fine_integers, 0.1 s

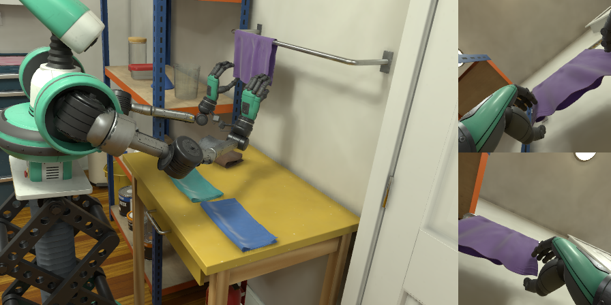R 695 -25 1200, 86 21 46, -45 -11 89, 47, tips 15 17 125, 21 78 126, 4 79 125, -12 79 122, -27 80 109. L 697 193 1197, 88 -1 47, 47 0 -88, 48, tips 15 -17 124, 21 -79 125, 4 -80 125, -12 -78 122, -28 -81 109. Base. Camera -138 -1183 1515, 48 79 -38, 87 -50 7
69523,-2459,120001,7687,9754,16001,4665,1518,1711,12464,2119,7844,12565,376,7909,12522,-1249,7891,12159,-2748,8040,10899,69720,19261,119703,-8343,8468,-14095,4778,1538,-1700,12415,2092,-7926,12510,390,-8029,12505,-1232,-7837,12182,-2780,-8060,10916,0,0,0

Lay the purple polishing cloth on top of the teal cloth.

69614,-2357,120252,7688,9754,16002,4437,1516,1826,12463,2119,7687,12565,373,7868,12519,-1249,7529,12159,-2746,7701,10900,69617,19252,119862,-8345,8469,-14087,4404,1492,-1903,12419,2092,-7582,12510,390,-7701,12523,-1232,-7642,12181,-2780,-7801,10917,8,-1,0
